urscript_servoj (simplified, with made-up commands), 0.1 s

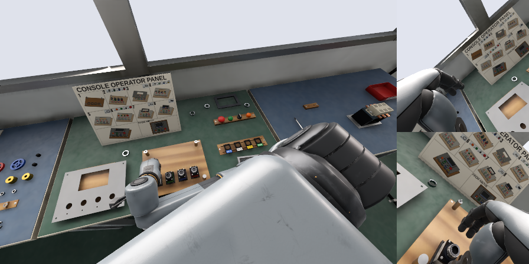R joints 10 15 -74 115 -25 -106 89, 347 28 88, 1 -1 -100, 95 -32 1, 50, tips 17 13 123, 27 80 125, 6 80 125, -13 40 66. L joints -17 76 49 129 98 -86 4, 419 390 430, -1 0 -100, -91 42 1, 96, tips 17 13 122, 29 -106 123, 6 -107 125, -18 -107 121. Torso joints 786. Base. Head -33 57. Camera 109 -37 677, 45 -29 -84, -54 -84 0
right: servoj([0.1803, 0.2689, -1.2992, 2.0114, -0.4307, -1.8466, 1.5595])
right: rq_move(121)
right: set_thumb([0.017, 0.013, 0.123])
right: set_index([0.027, 0.080, 0.125])
right: set_middle([0.006, 0.080, 0.125])
right: set_ring([-0.013, 0.040, 0.066])
left: servoj([-0.3049, 1.3271, 0.8624, 2.2523, 1.7163, -1.5062, 0.0667])
left: rq_move(0)
left: set_thumb([0.017, 0.013, 0.122])
left: set_index([0.029, -0.106, 0.123])
left: set_middle([0.006, -0.107, 0.125])
left: set_ring([-0.018, -0.107, 0.121])
set_torso([0.786])
set_base([0.000, 0.000, 0.0000])
set_head([-0.5701, 1.0004])

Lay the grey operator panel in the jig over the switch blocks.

right: servoj([0.1780, 0.2717, -1.3024, 2.0033, -0.4319, -1.8374, 1.5666])
left: servoj([-0.3096, 1.3161, 0.8573, 2.2599, 1.7063, -1.5025, 0.0637])
set_torso([0.799])
set_base([0.000, 0.000, 0.0003])
set_head([-0.5686, 1.0002])
